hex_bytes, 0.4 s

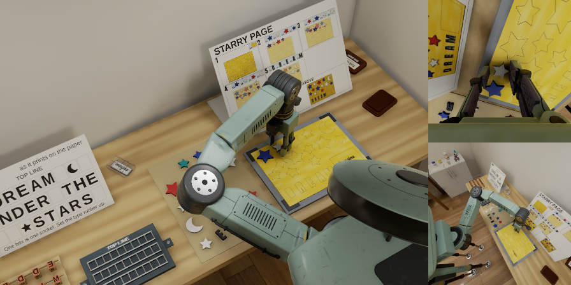R 128 1267 930, 0 100 0, 78 0 -63, 39. Base. Camera 2147, -4 80 60, 100 5 0

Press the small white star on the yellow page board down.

80180A7977F5808806AC9800800800
